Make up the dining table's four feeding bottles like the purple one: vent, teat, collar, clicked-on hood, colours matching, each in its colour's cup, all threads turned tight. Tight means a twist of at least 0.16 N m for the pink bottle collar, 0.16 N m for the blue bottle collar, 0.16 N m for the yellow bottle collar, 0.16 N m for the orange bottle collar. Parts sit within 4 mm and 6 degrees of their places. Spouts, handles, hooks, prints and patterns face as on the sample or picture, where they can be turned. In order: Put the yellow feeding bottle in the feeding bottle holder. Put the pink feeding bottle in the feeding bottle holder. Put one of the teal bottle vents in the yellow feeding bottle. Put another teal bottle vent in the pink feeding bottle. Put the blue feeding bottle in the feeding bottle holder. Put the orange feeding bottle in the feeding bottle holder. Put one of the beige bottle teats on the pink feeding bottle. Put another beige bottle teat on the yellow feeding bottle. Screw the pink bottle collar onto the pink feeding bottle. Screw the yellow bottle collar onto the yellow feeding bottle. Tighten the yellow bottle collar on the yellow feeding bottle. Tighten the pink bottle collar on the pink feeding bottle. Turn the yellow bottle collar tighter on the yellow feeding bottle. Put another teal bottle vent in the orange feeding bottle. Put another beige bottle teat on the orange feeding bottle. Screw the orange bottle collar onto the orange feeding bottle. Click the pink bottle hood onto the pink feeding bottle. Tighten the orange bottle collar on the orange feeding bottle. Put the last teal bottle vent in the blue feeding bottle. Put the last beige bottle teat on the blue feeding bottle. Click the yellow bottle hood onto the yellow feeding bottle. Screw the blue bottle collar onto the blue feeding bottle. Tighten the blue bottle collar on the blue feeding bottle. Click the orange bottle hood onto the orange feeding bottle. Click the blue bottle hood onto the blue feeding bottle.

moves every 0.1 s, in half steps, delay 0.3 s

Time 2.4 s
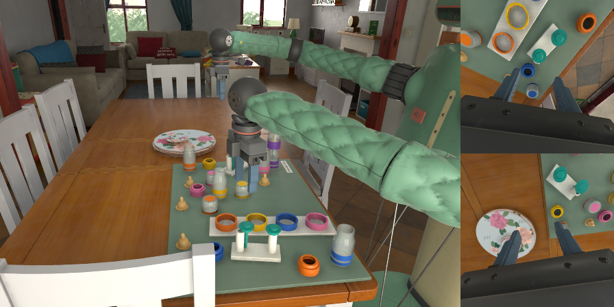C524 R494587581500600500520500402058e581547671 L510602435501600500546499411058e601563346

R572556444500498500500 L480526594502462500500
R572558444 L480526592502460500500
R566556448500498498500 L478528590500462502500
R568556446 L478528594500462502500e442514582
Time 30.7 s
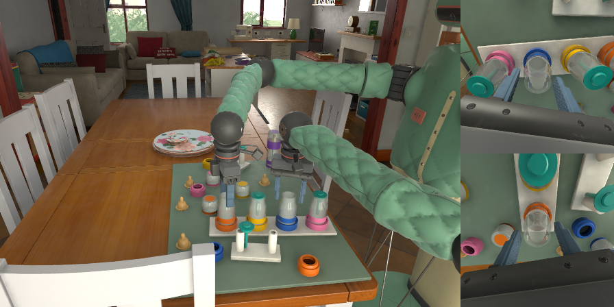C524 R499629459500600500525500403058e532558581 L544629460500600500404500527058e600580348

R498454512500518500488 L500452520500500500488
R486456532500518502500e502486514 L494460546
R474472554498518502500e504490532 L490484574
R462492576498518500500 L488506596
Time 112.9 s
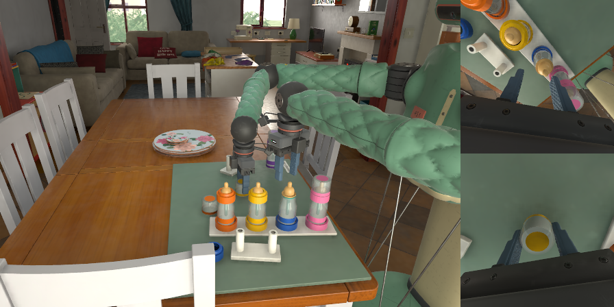C524 R513644505501600500525500403050e544569625 L538609457500600500578500562046e600552347

R518406430 L418508448498466502500
R518408430 L426528456500466502500
R516410428 L436554460500466502500
R516428426 L444572464498466502500
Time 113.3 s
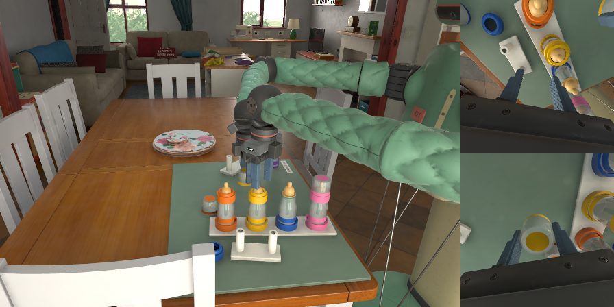C524 R515627492500600500525500403050e540560615 L520609446501600500560499580056e600552348

R518448424 L450580468498468502500
R518476422e484490420 L448584470500466502500
R516500428 L452578472500466502500e474538524
R512508450 L460568476500468500500e476536524
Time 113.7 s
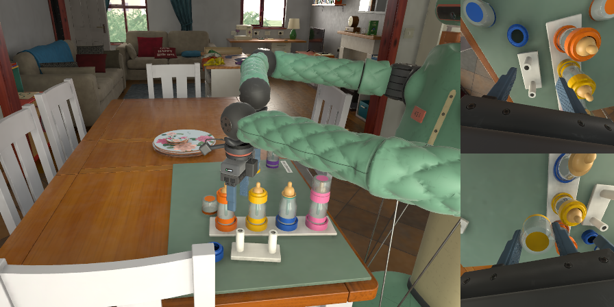C524 R518609476500600500525500403050e536552601 L505619437501600500538500593069e597557350

R508504474 L466552482498468500500
R504500492 L480534490498468502500
L488516496500468502500
L498504498500480502500
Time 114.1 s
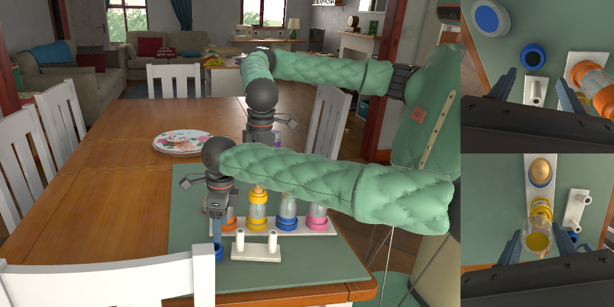C524 R521608461501600501525500403050e534549587 L494636430501600501513499599069e594564353

hold
hold
L500496502
hold
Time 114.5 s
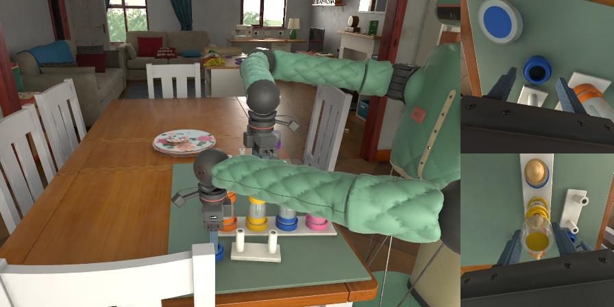C524 R522608460500600500525500403050e533549585 L491642428500600500492500600069e593567354

hold
R502496504 L502496504
R502496506 L502494504
hold
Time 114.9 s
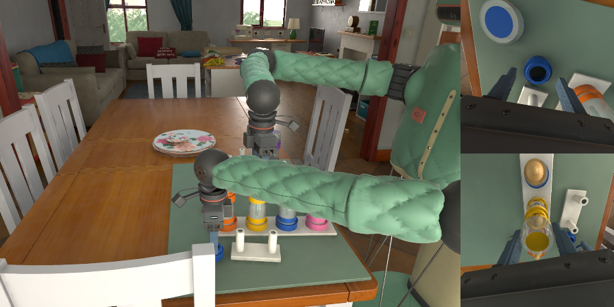C524 R522608459500600500525500403050e533550585 L491642428500600500492500600069e593567354

hold
hold
R502512502
R502526502
R502532502
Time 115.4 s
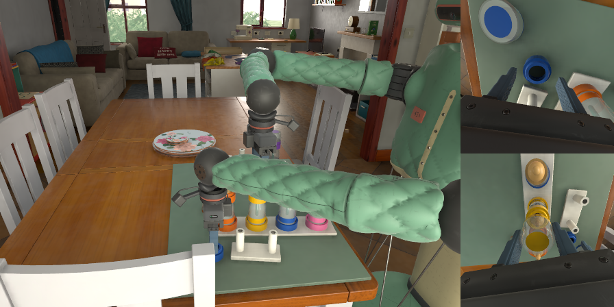C524 R522608460500600500525500403050e533550586 L491642428500600500492500600069e593567354

R502530502
R502528502
R502520502500500502490
R502512502
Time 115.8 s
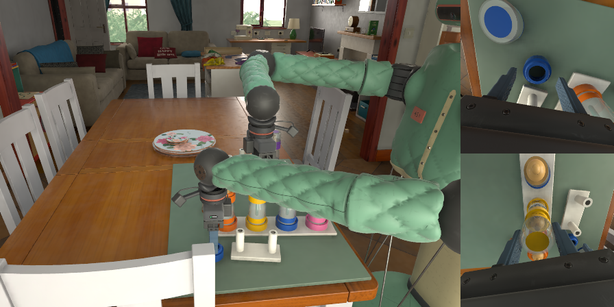C524 R522613460501600500525500403051e533552586 L491642428500600500492500600069e593567354

R502508502
R502512502
R502518502
R502528502
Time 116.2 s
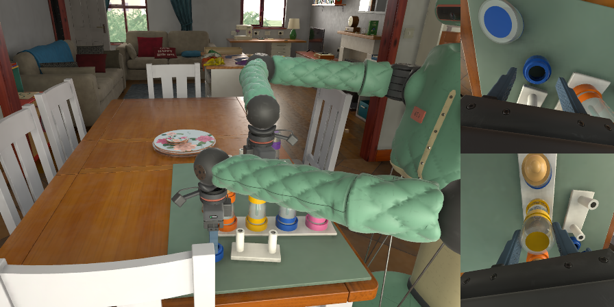C524 R522618460500600500525500403051e533555585 L491642428500600500492500600069e593567354

R502536502
R500536502500500498500
R502534504
R502518504
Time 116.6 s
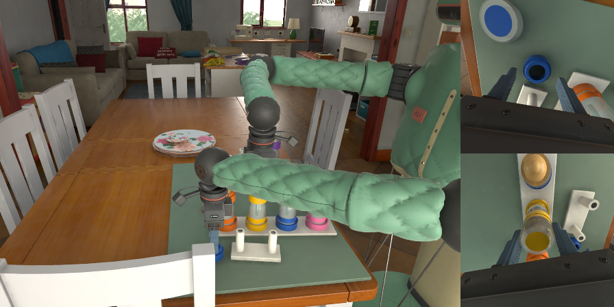C524 R522619460499600500525500403051e533556585 L491641428500600500492500600069e592567354

R502502504
R504490504
R504482504
hold
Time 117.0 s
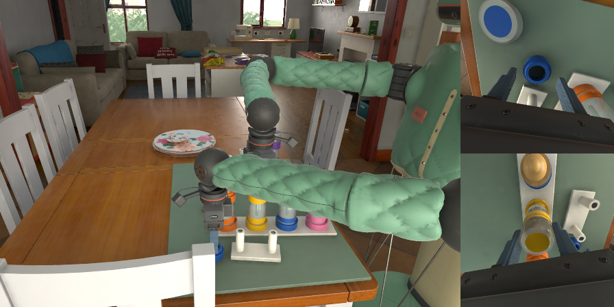C524 R522619460499600500525500403051e533556585 L491642428500600500492500600069e592568354

R504488502
R504494502
hold
hold
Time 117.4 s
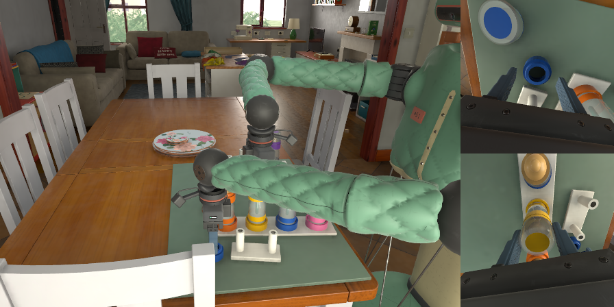C524 R521618460500600500525500403051e533555586 L491642428500600500492500600069e593567354

R502504502 L502514502
R502510502500500500516 L502528502
R502508502 L502534500
R502502502 L500530500
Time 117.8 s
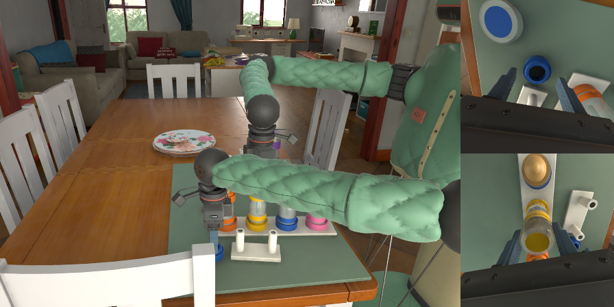C524 R522617460500600500525500403051e533555586 L491642428500600500492500600069e593567354

L502520502
L502510502500500500475
R502490502 L502504502
R500480504
